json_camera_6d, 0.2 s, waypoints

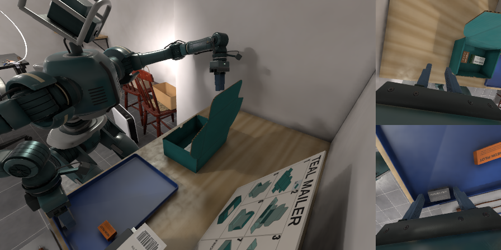R -339 244 490, -2 82 57, 71 41 -58, 72. L 153 -176 839, 6 96 26, -61 24 -76, 34. Base. Camera 512, 1 -83 -56
{"right": {"position": [-0.339, 0.244, 0.490], "rotation": [0.707, -0.390, 0.590, 0.707, 0.409, -0.576], "gripper": 0.072}, "left": {"position": [0.153, -0.176, 0.839], "rotation": [0.794, 0.117, -0.596, -0.605, 0.242, -0.759], "gripper": 0.034}, "base": [0.000, 0.000, 0.000]}

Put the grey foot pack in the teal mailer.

{"right": {"position": [-0.339, 0.251, 0.494], "rotation": [0.707, -0.394, 0.588, 0.707, 0.402, -0.581], "gripper": 0.043}, "left": {"position": [0.153, -0.176, 0.839], "rotation": [0.794, 0.117, -0.596, -0.605, 0.242, -0.759], "gripper": 0.034}, "base": [0.000, 0.000, 0.000]}
